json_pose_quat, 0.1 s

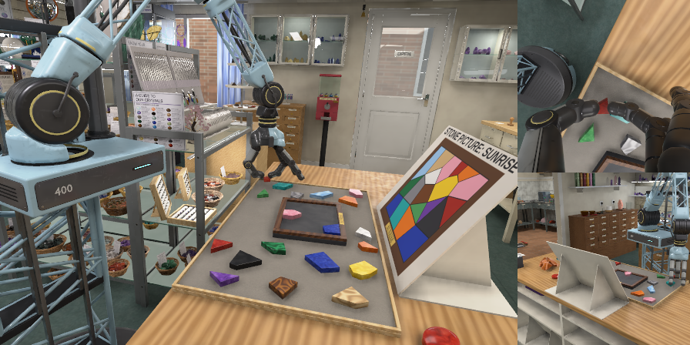R 341 530 39, 2 1 -100, 77 63 2, 12, tips 0 -19 158, 30 114 165, 0 16 161, -30 115 165. Camera 797 -408 383, -44 85 -30, 88 47 4
{"arm": {"position": [0.341, 0.530, 0.039], "rotation": [0.005, 0.427, 0.904, 0.009], "gripper": 0.012, "thumb": [0.000, -0.019, 0.158], "index": [0.030, 0.114, 0.165], "middle": [0.000, 0.016, 0.161], "ring": [-0.030, 0.115, 0.165]}}

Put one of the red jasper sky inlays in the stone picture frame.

{"arm": {"position": [0.363, 0.506, 0.050], "rotation": [0.006, 0.537, 0.843, 0.009], "gripper": 0.000, "thumb": [0.000, -0.017, 0.157], "middle": [0.000, 0.012, 0.159]}}
